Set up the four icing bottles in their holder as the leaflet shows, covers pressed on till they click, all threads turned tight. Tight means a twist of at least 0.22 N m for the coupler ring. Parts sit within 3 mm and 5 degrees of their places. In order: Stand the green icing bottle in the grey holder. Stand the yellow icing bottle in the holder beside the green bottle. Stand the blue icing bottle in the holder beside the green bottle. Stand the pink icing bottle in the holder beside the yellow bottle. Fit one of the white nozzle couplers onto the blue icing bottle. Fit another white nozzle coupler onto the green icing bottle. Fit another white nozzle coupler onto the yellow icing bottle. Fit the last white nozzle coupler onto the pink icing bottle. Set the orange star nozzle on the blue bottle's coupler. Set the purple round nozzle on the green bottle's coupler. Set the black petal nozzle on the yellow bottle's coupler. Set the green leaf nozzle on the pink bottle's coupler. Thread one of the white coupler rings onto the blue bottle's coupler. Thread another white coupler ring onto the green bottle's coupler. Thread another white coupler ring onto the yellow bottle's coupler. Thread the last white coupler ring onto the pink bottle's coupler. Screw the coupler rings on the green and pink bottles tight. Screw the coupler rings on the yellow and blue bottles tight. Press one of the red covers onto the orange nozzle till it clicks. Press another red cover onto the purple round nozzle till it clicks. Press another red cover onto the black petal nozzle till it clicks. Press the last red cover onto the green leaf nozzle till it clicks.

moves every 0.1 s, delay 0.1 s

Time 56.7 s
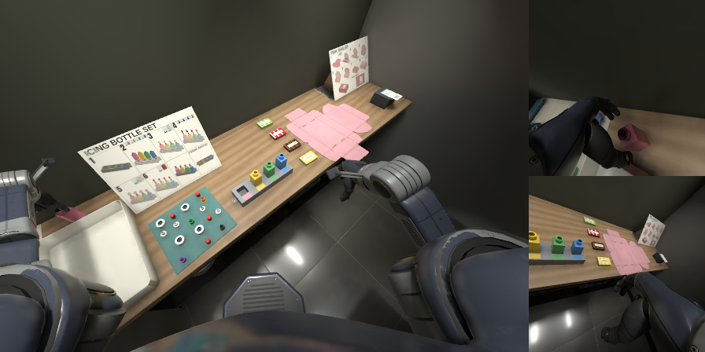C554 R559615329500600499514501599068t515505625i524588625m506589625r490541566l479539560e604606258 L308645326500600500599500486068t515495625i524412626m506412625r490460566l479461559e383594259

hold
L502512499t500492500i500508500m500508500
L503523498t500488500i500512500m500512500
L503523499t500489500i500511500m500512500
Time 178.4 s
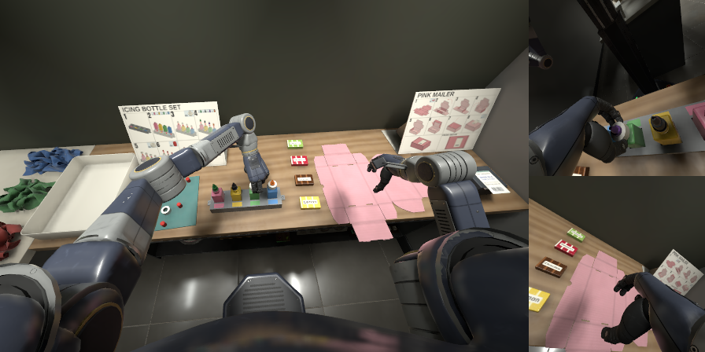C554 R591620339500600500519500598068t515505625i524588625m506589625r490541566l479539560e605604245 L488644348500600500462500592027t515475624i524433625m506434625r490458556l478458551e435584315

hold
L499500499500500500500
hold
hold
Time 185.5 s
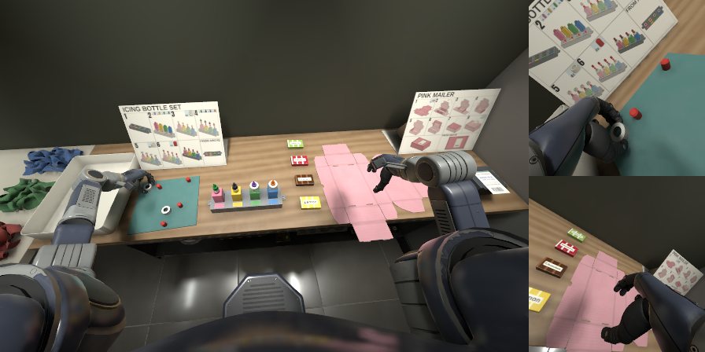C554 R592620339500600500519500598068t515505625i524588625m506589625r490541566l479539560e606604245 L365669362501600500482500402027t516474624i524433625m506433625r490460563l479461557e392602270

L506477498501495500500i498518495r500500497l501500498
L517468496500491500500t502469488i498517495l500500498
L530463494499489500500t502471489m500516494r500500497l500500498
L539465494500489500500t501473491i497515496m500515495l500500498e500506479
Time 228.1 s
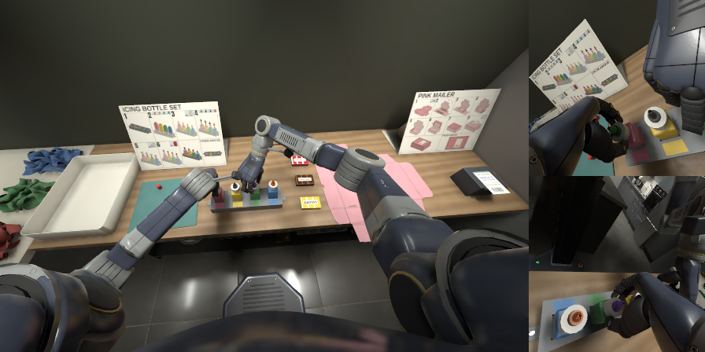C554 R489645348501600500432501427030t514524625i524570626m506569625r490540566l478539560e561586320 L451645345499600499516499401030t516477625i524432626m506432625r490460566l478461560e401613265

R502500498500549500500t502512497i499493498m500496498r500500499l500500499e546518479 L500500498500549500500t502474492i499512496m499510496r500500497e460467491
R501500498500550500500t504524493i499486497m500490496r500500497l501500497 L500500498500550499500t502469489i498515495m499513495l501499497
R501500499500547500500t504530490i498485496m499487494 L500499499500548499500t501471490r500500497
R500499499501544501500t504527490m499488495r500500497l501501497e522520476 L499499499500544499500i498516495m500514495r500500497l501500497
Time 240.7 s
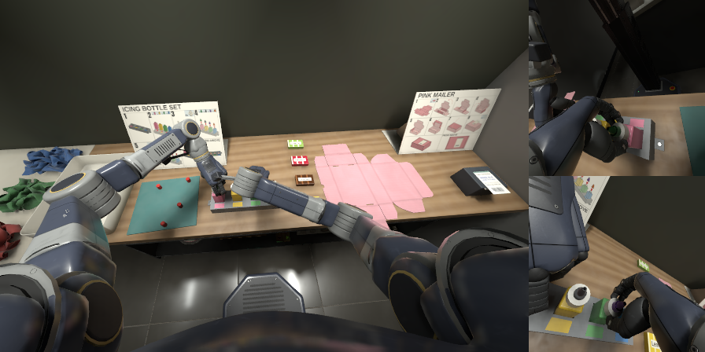C554 R489645347500600500517500599030t515524625i524568625m506568625r490543556l478542551e557614298 L451645345500600500433500574029t515476624i524433626m506431626r490457556l478458551e402582301

R500499499500465500500t500498500i500503500m500503500e530499494 L501500498500465500500t500502500i500497500m500497500
R501499499500453500500t500497500i500503500m500504500 L501500498500453500500t500503500i500496500m500497500
R501499498500449500500t500495500i500505500m500505500r500498502l500499502e539490497 L501499498501449500500t500505500i500492500m500495500r500502502l500501502
R501499498500449501500t500496500r500499504l500499503 L501499499501449500500t500503500i499494500r500503504l500501503e476513457
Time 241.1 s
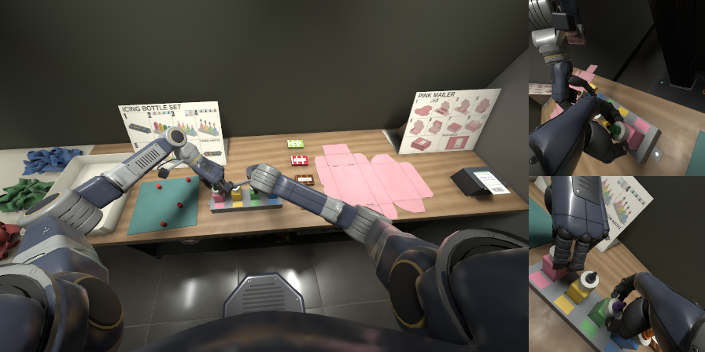C554 R489645347501600500455500589037t515520625i524573626m506572625r490543556l478541551e572612296 L451645345499600500402499519037t515479624i525428626m506427626r490457556l478459551e391587286

R501500499499450501500t500498500r500497504l501497504 L500499499500451500500i499497500m500498500r500502507l501503504
R501500500499452500500r500499506l501499505 L500499499500453500500l501501505
R501500500500454501500r500499503 L501500499500454500500i500501500r500500503e495516467
R501499500500456501500r500500502l500500503 L501499499500455500500r500500502l500500503e502521472
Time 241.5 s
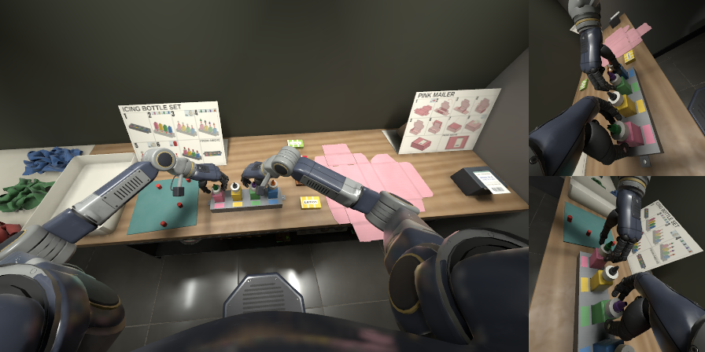C554 R489645347501600500407501536042t515518625i524575625m506574625r490540563l479539557e581601303 L451645345499600500414499448041t515481624i524425626m506425626r490459563l479461557e385592270

R501498500499456501500r500500502 L501499498500456500500r500500502
R500498499499455501500l500500502 L501499499500456500500r500500502l500500502
R500499499499453501500r500500502 L501500499500453500500r500500502
R500500499500450500500r500500502l501500501 L500500500500450500500
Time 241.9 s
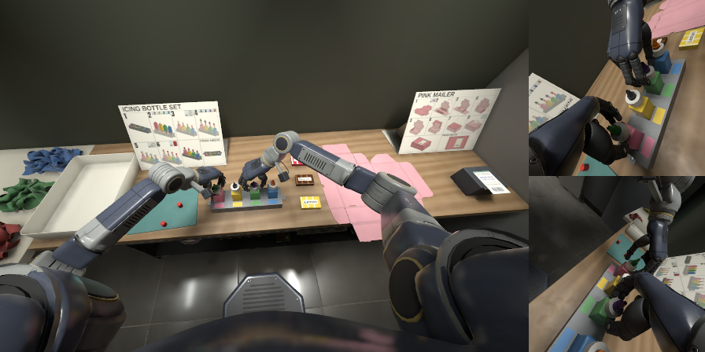C554 R489645347501600500405501468042t515518625i524575625m506574625r490540565l478539559e573594313 L451645345500600499467499406041t515481624i524425626m506425626r490460565l478461559e391604262

R500499499500449501500 L500499500500449501500
R500498499500451501500e452476522 L500500499500451502500
R500498499500469500500 L500501498500468501500
R500499499500489500500 L500501497500488501500
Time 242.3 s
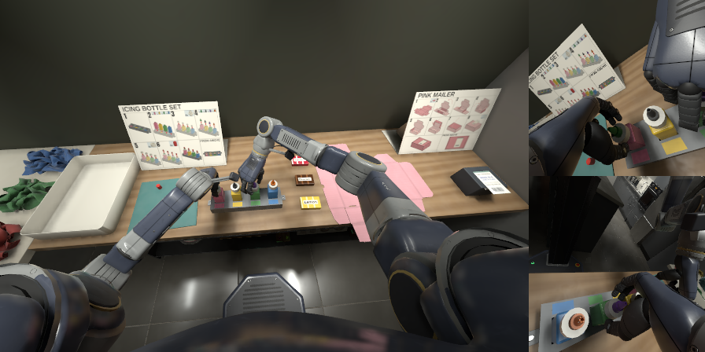C555 R488645347499600500442500418042t515518625i524575625m506574625r490540566l479539560e559587320 L452645345501600500528500404041t515481624i524425626m506425626r490460566l478461559e404615264

hold
L501500498499500501500
hold
hold
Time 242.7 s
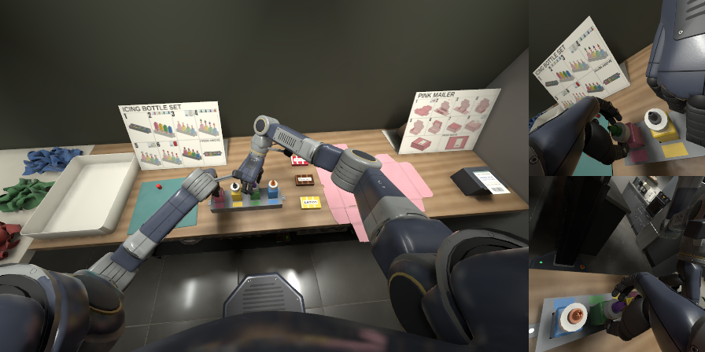C554 R488645347499600500446499416042t515518625i524575625m506574625r490540566l479539560e555586321 L451645345500600500533500406041t515481624i524425626m506425626r490460566l478461559e407616266

R501500500501501499500t500504500i500496500m500497500 L500500499500501500500t500496500i500505500m500504500
R501500500501502499500t500506500i500495500m500495500 L500500499500502500500t500495500i500506500m500506500
R501500500500502500500i500495500 L501500499500503501500t500495500i500506500
R501500499500506500500t500505500i500495500m500495500 L501500499500506501500t500495500i500506500m500506500
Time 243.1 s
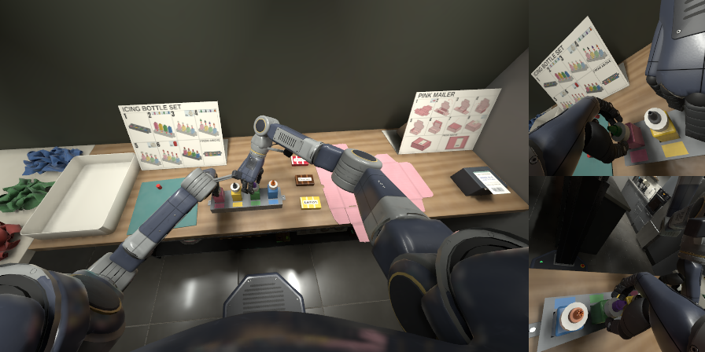C554 R489645348500600500444500417032t515523625i524570626m506570625r490540566l479539560e556586321 L451645345500600500531500405032t515477624i524431626m506430626r490460566l478461559e406616265

R501500499500524500500t500505500i500498500m500495500 L500500499500523500500t500499500i500502500m500501500
R501500499500542500500t501506498i499497499m500498499e541518484 L500500499500542500500t501487497i499507498m500506498r500500499l501500499e465477488
R502500499500550500500t503519495i498491498m500493497r500500497l500500498 L501500498500550500500t502475492i498512496m500510495r500500497l501500497
R501500499500551500500t504529490i498485496m500487495 L500500498500551499500t502472491i498513496m500512495
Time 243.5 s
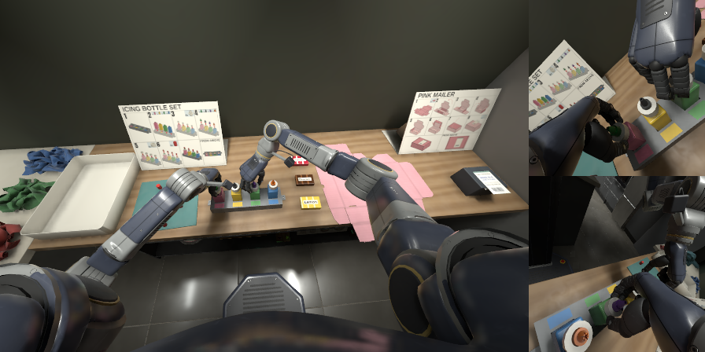C554 R489645348501600500409501458028t514526624i524569625m506569625r490540565l479539559e570592315 L451645345499600500478499402027t516475624i524433625m506432625r490460565l479461558e394607262

R500499499501548500500t504527491m500487495r500500497l501500497 L500500499500549499500t501474491i498514496m500513495r500500497l501500497
R500499499501544500500t504527491i498484496m499486495r500500497e520521474 L500499499500545499500t501475492r500500497l501500498
R500499499500541501500t504526491i498486496m499487495l501501497 L500499499500541499500t500476492i499513496m500512496l501500498
R500499500500537501500t505524492i498487496m499488496r500500497 L500499500500537499500t499478493m500511496r500500497l500500498
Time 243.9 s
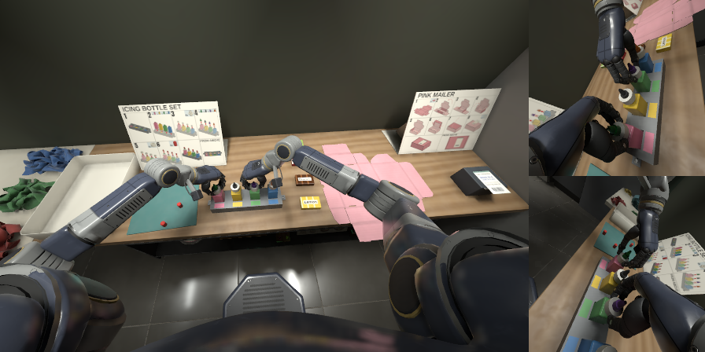C554 R489645348501600500403501524027t512526624i524567625m506568625r490540561l479539556e580601303 L451645345499600500421499438027t518474624i523433626m506433625r490460561l479461555e384592268

R501499500500529500500t507522493i498489497m500489496r500500497l500500498 L501499499500529499500t497479494i499513497m500510497l500500498
R501499500500519500500t509520495i498491498m500491497l500500498 L501499499500519499500t495480494i499512497m500509497r500499497l500500498
R500499499500496500500t510518495i497492498r500501497l500500498 L500499499500496500500t493481494m500508497l500499498
Rl500501498 Lr500499498
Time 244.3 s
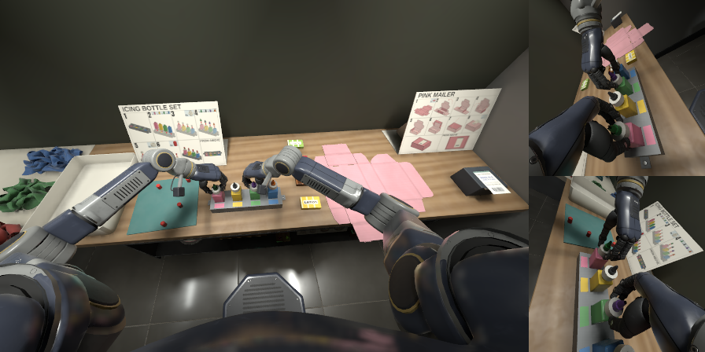C554 R489645348500600499411500545027t511526624i525567625m506568625r490540558l479540553e580604300 L451645345500600500410500457027t520475624i524432626m506433625r490459558l479460552e384591272

Lt492481494r500499498
Ll500499499
Rt508519495m500492497r500501499l500501499
Rt507514497i499493498m500494498 L500500499500503500500i498511497m500508497r499499499l500499499
Rt502505499i500498499m500498499 L500500499500516500500t493482495
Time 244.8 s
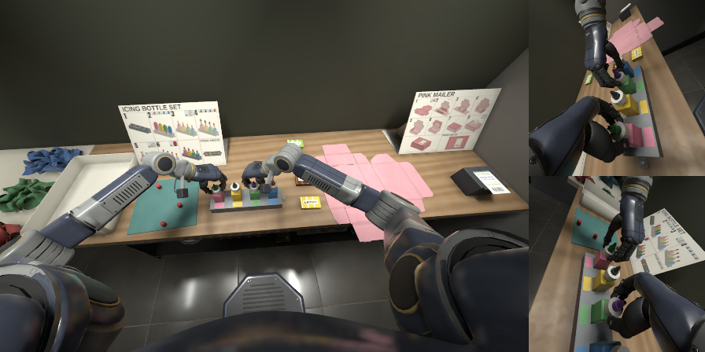C554 R489645348500600499409500542027t512526624i524568626m506568625r490541556l478541551e580604301 L451645345500600500411500455027t518475624i524433626m506433625r490458556l478459551e384591271

R500500499500501500500t500499500i500501500m500501500r500499501l500499501 L500499499500529500500t493483495i499510497
Rt500498500i499502500m500502500 L500500499500534500500t492483495i499511497r500499500
Rt500497500i499503500m500503500 L501500498500535500500i499513497m501506498e512490531
Rt501497500i500504500m500504500 L501499498500536500500
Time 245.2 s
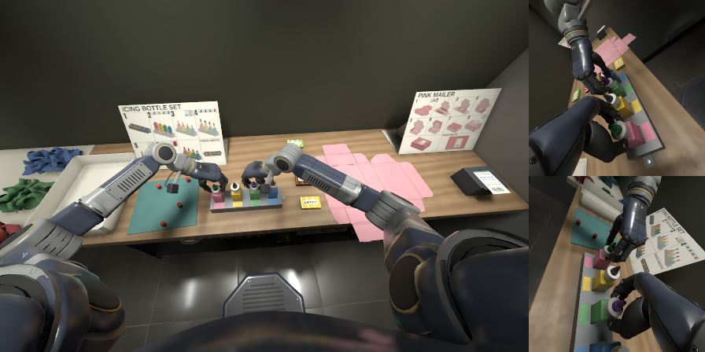C555 R489645348500600499410500543032t512523624i524569625m506569625r490541557l478541552e580604301 L451646345500600500400500494026t517474624i524431626m505435625r490457556l478458551e388588281

Rt502495500i500505500m500504500r500500503l501499502 L500499497500536500500t493482494i499513496
Rt502497500m500503500r500499504l501498503 L500500497500535501500t497483495i499514496m500503499
Rt502498500r500500507l501499505 L499500497500535501500t503488497i499512497e521487532
Rm500501500 L498500497500535501500t505491499m500498501
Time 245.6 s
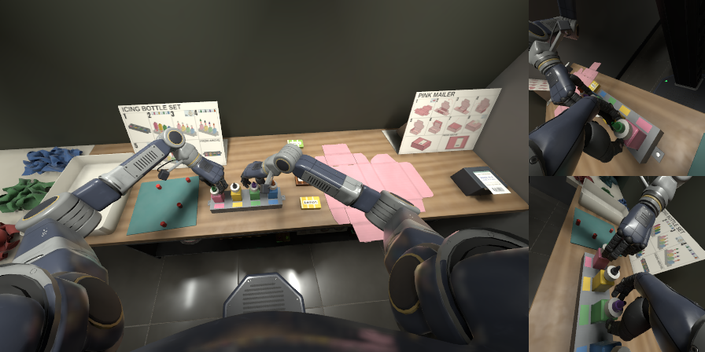C555 R488646347500600499410500543041t514519624i524575625m506574625r490540561l479539555e580604300 L452645345500600500411500545016t508468622i524433625m506440623r490457556l478458551e396584294

Rt501500500l500500503 L497500496500533501500t506494500m500502500
Rr500500502l500500502 L496500496500521501500t503496500i499509498m500501500
Lt502498500i500508499m500501500
Rl500500501 Lt504499500i500505499m500498501
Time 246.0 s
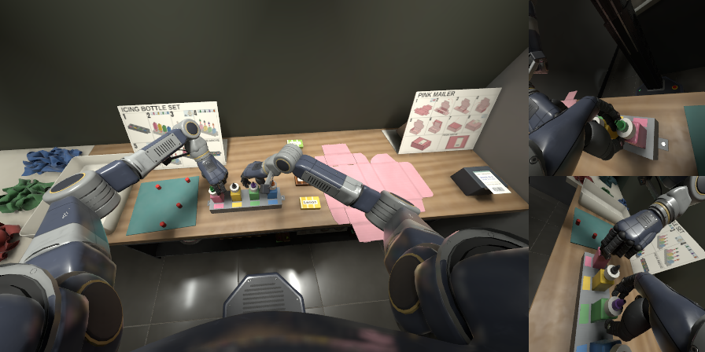C555 R488646347500600499410500543041t515519624i524575625m506575625r490540565l479539559e579604300 L452645345501600501434500575015t511467623i523434625m506440623r490457556l478458551e401582301

Lt504500500i501504499m500497501r500500501l500500501
Lt504501500m500497501r500501502l501501502
Lt504502500i501503499m500497500r500501503l501501503
R498499498 Lt503503501m500498501r500501503l501501503
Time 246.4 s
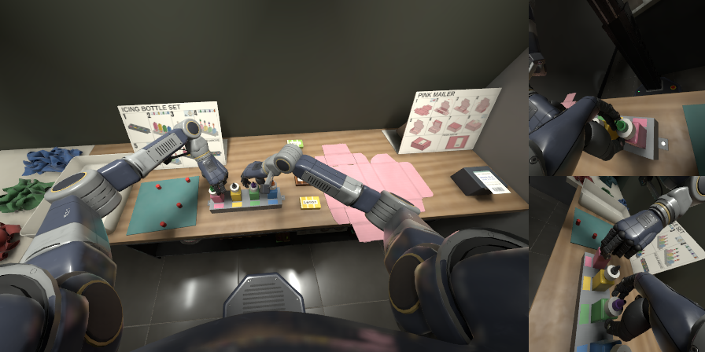C555 R488646347500600499410500543041t515519624i524575625m506575625r490540566l478539559e579604300 L452645345501600501434500575019t512469623i523434626m506437624r490458557l478459552e402581301

R496498498 Lr500501503l500501503
Lt503500500r500501503
Lt503497499m500501499r500501501
Lt503497499
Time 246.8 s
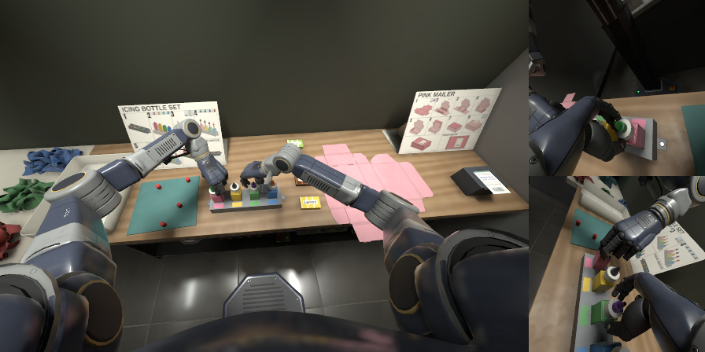C555 R488645347500600499410500543041t515519624i524575625m506575625r490540566l478539559e579604301 L452645345501600500434500576024t512473624i524432626m506436625r490459561l478460555e402581301

Lt503496500i500507499r500500499
L500499499500500500500t503493499i499509499m500502500r500499498l501499498
Lr500499497
Lt503491498i499509498m500502500l501499498
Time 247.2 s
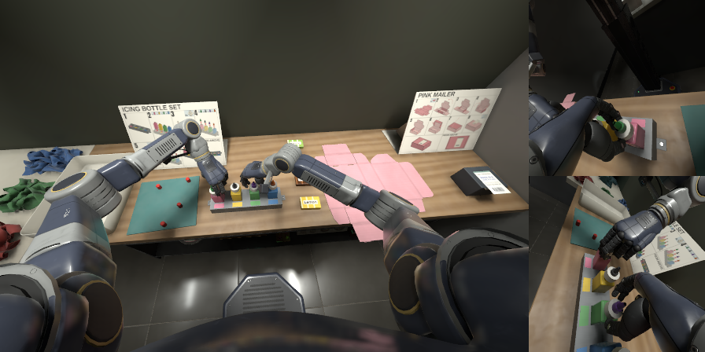C555 R488645347500600499410500543041t515519624i524575625m506575625r490540566l478539559e579604301 L452645345501600500435501576022t513472624i524432626m506438624r490459560l479460554e402582301

Lr500499497l500499498
L500499499500500500500
Ll500499498
hold
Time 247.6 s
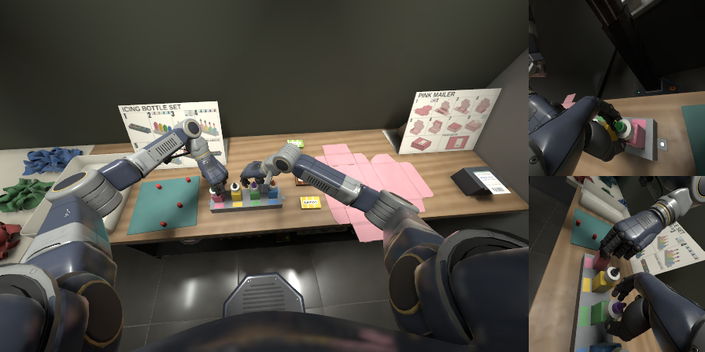C555 R488645347500600499410500543041t515519624i524575625m506575625r490540566l478539559e580604301 L452645345502600500435501576022t513472624i524432626m506439624r490458557l478458552e403582302

hold
L500499498500500500500
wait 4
Rt501503500i500498500m500499500 L497501499501498501500t501496499i500504499
R500499498500499500500t501507499i499496499m500497499r500500498l500501498 L495502499501497502500t500499500i500500501
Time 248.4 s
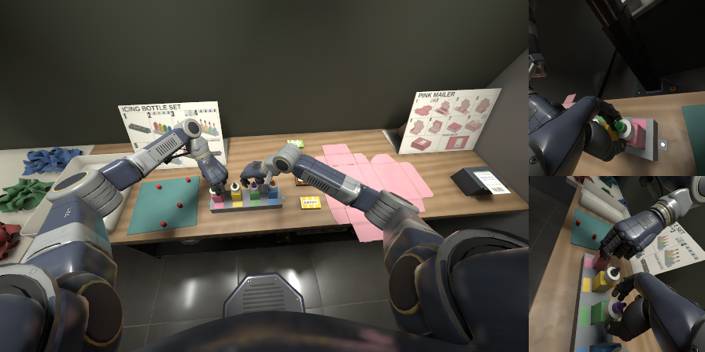C555 R488645347500600499410500543040t515519624i524574625m506574625r490540566l478539559e580604301 L452645345501600500434501575022t513472624i524432626m506439624r490458556l478458551e402582301

R500500498500498500500t500502500i500499500m500499500r499500500l501500500 L496501498500497502500t500502500i500499500m500498500
R500500499501498500500t500498500r500500501 L497501498500495501500t501504500i500498499m500497500
R500499500500500500500m500501501l500500501 L498501499500481500500t502505500i500497499m500495500
R500499499500502500500 L498500499500466500500t502508500i500493499m500489500r500501502l500501501e479511475
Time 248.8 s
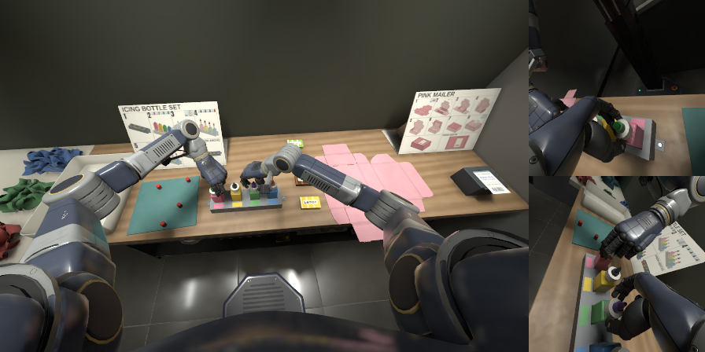C555 R488645347500600499409500541038t515520624i524573625m506573625r490540566l479539559e580604301 L451646345500600500424500565028t512475624i524429626m506436624r490458556l478458551e399583298

L499500498501459500500i499496500m500490501r500501504l500500503
R500499498500501500500 L500499498501461500500t501503500m500492501l500501504e479512468
L501498499500477500500i500501500m500497501r500503504l501503504
L501499499500495500500t501499500m500500501r500502504l501502505
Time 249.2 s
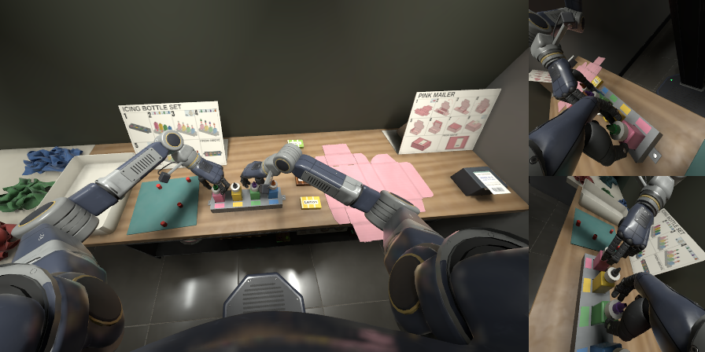C554 R488645347500600499410500543039t515520624i524573625m506574625r490540566l478539559e580604301 L451645345499600500402499519041t514481624i524425626m506425625r490459561l478460555e391588287

Li500501499m500501500
L501500500r500500502
Li500501500r500500502l500500502
hold
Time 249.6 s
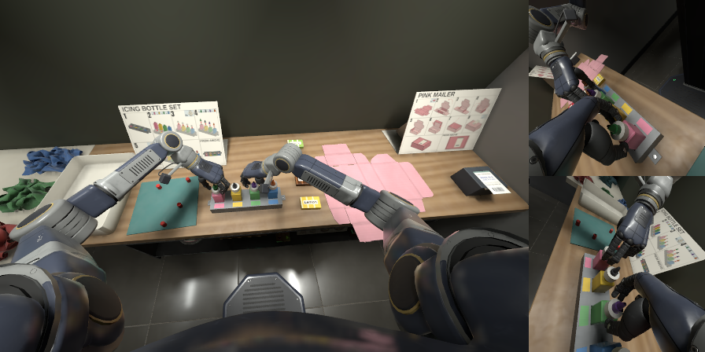C555 R488645347500600499410500543039t515520624i524573625m506574625r490540566l478539559e580604301 L451646345499600500402499520039t514480624i524426625m506427625r490461564l479461559e391588286

Lr500499501
Lr500499501
R500500499
hold
R501500499t500508500i500492500m500491500 L501499499500501500500t501493501i500509500m500508500
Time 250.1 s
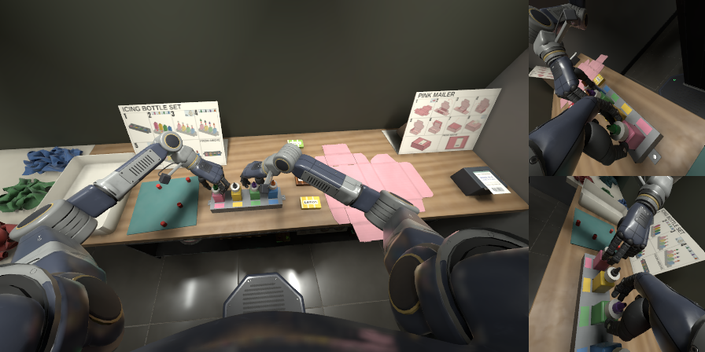C554 R488645347500600499410500543039t515520624i524573625m506574625r490540566l478539559e580604301 L451646345499600500402499520039t514480624i524426626m506427625r490460566l479461560e391588286

R502500498501502500500t500512500i500488500m500488500 L501498499500502499500t501489501i500513500m500512500
R502499498t500508501i500489500m500489500 L501498499500502499500t500489500m500511500
R501499499500502500500t501507498i499499499m500498498r500500499 L501499499500502500500t500494498i499503499m500501499l500500499
R501500499500505500500t502522493i498495497m499493495r500500497l501500498 L500499499500505500500t502479493i498508496m500505496r500500497l500500498
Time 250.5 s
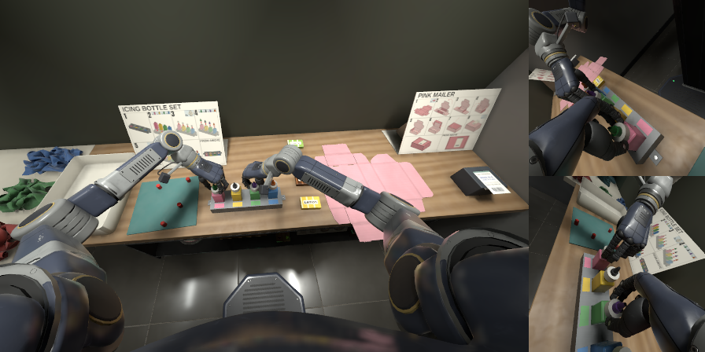C554 R488645347500600500411500545029t515523625i524566626m506567627r490540566l478539559e580604300 L451645345500600500403500523029t515477625i525433627m506434626r490460566l479461560e392588287

R501500499500509500500t504534486i498489495m499487492 L500499499500509500500t503467487i497514494m500511493l501500497
R501499499501511500500t504532488i498486495m499485493r500500497l501500497 L501499499500511500500t504467487i497518494m499514493r500500497
R500499499501512500500t505532487i498482494m500481492r500500497 L501499499500512500500t503467487i497521493m499517493r500500497l501499497
R500499499500513500500l500500498 L501498498500512500500
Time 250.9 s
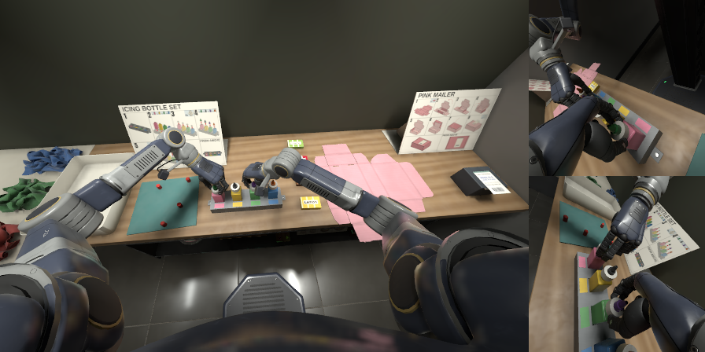C554 R489645347500600500417500556026t513527624i524567625m506569625r491540563l479539557e580606298 L451645345500600500407500536026t517473624i524432626m505433624r490460563l479461557e393587290

R501499500500513500500t508532488i497483495r500500497l500500498 L501499498500512500500r500500497l500500498
R501499500500512500500t509532487l500500498 L501499499500513500500t499467486m501514494r500500497l500500498e508492513
R501499499501512500500t511533487i496485495r500500497l500501498 L501499499500513500500
R501499499501513500500 L500499498500512500500t495467487m501513495r500499497l500499498
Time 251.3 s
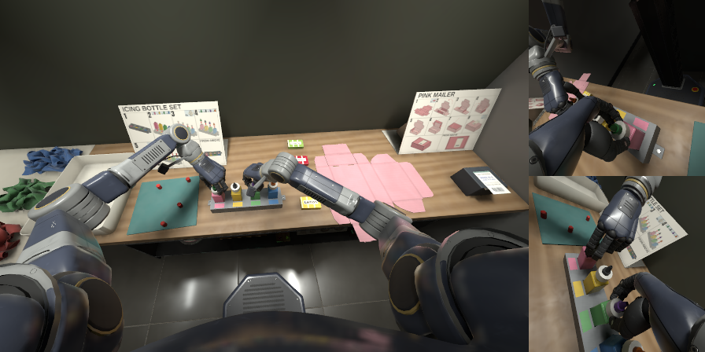C554 R489645347500600500429500571025t509527623i525565625m507569625r491540560l479540554e577609296 L451645345500600500415500553025t521473624i523432626m505435624r491460559l479460554e397585294

R501499499500513500500t513533487r499501498l500501498e493503500 L500498498500513500500
R501499500500510500500 L500498498500511501500t492467487r499499498l500499498
Rt515533487m498480492l500501498
Rr500501499 Lt489467486r499499499l500499499
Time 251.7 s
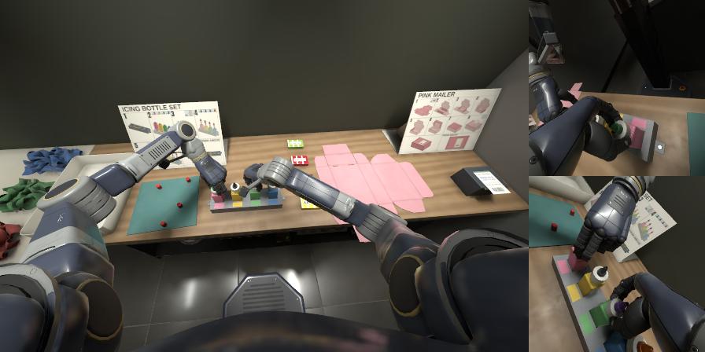C555 R488645347500600500441500580025t509527623i524565625m507569625r490541557l478541552e575611295 L452645345500600500424500565024t524473624i523432626m506436624r490459557l479459552e400583298

Rt516534486l500501499
Lt488467486r500498499
Rt509518496i498492498m499490497 Lt495483495i499511497m500506497r500499500
Rt499500500i500499500m501500500 Lt501500500i500501500m500501500r500501500
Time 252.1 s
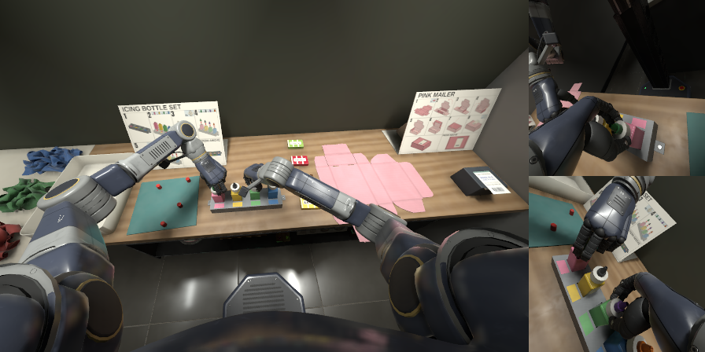C555 R488645347500600500441500580026t510526624i524565625m506568625r490541557l478542551e575611295 L451645345500600500424500565025t523473624i523432626m506436624r490458556l478458551e400583298

R501499499500499500500t500499500i500501500m500502500 L500499498500502500500t500501500i500499500m500498500
R501499499500498500500t500498500i500503500m500503500 Lt499503500i500497500m500497500
Rt501497500i500504500m500503500 Lt498503500i500497500m500496500
R500500499500502500500t502493500i499507500m500505500r500499502l500499501 Lt496507500i500493500m500492500r500501502l500501502
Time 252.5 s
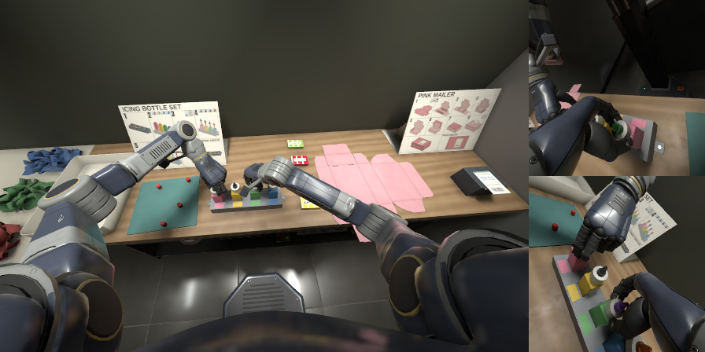C554 R489645347500600500439500579031t509524624i525568625m506571625r490541557l478542551e575611295 L451645345500600500425500566030t525476624i523429626m505434624r490459556l478458551e400583299

Rt504495500i499506500m500503500r500497503l501497503 Lt494506500i500496499m501491500r500501504l500501503
R500500498500501500500t505498500i499503500m500501500r500499506l500499504 Lt493503500i500499499r500501507l501502505
R501499498500501500500l500499503 Lm501498501l500501503
Rr500500503l500501504 Lt497499500i501501500
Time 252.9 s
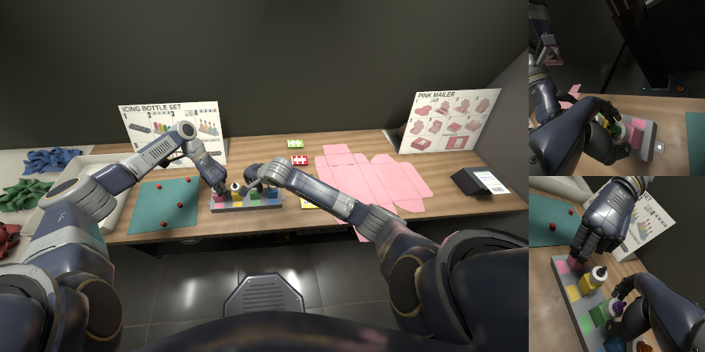C554 R489645347500600500441500581040t514519624i524574625m506574626r490540562l478540555e575612295 L451645345500600500425500566042t517482624i523425625m506424625r490460563l478460556e400583299

Rr500500502l501499504 Lr500500502l500500502
R500500499r500500502l501499504 Lt499500500r500500502
Rr500500502 Lt499500500r500500502
Rt501508500i500492500m500491499r500501502 Ll500500502
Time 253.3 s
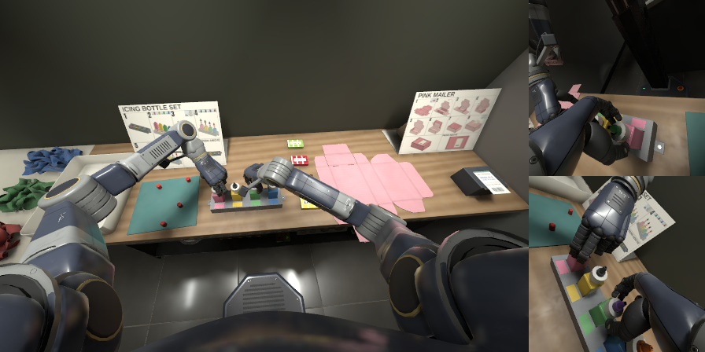C554 R488645347500600500441500581040t514519624i524573625m506574626r490540565l479539559e575612295 L451645345500600500425500566041t516481624i524426625m506425626r490460565l478460558e400583299

R501499499500502500500t501511500i500489500m500487499
Rt501511500i500489500m500488500
R500499498501502499500t501505499i499498499m500499499 Ll501501501
R500499498500505499500t502519494i498493497m499494496r500500498l500501498
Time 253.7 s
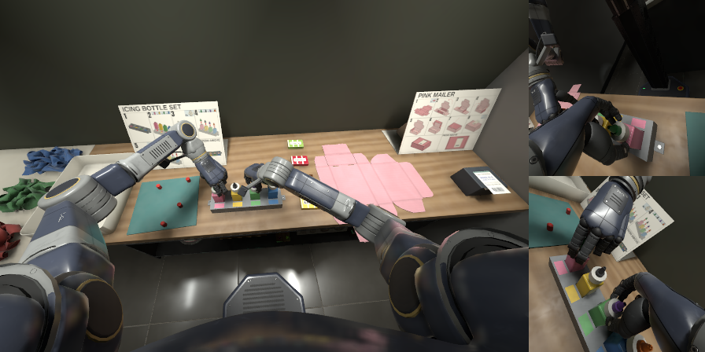C554 R489645347500600500444500583029t515523625i524567626m507567626r490540566l479539560e574612295 L451645345500600500425500566041t515481624i524426625m506425626r490460566l478460559e400583299

R501500498500509500500t504531488i498487495m499488493r500500497l501500497
R501499499500511501500t505533487i498484495m499484493l501500497
R500499499500512500500t505533488i498482495m499482493r500500497l501500497
R500499499501513500500t506532488r500500497
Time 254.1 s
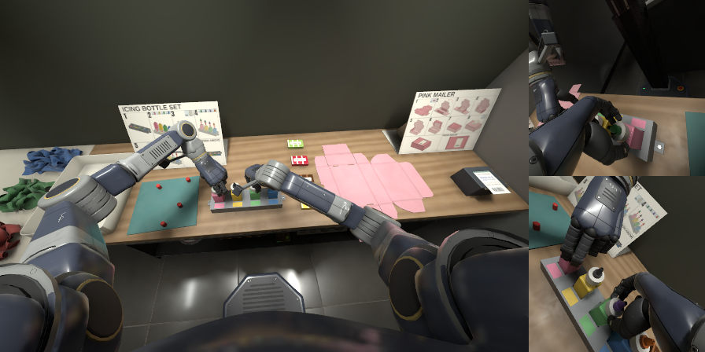C554 R488645347500600500457500590027t512526624i524567625m506568625r490540563l479539556e571614294 L451645345500600500425500566041t515481624i524426625m506425626r490460566l479461560e400583299

R501499499501513500500l500500498
R502499499500512500500t509533487r500500497l500500498
R502499500500512500500e491499505
R502499500500513499500t512533487m499481492r500501497l500501498
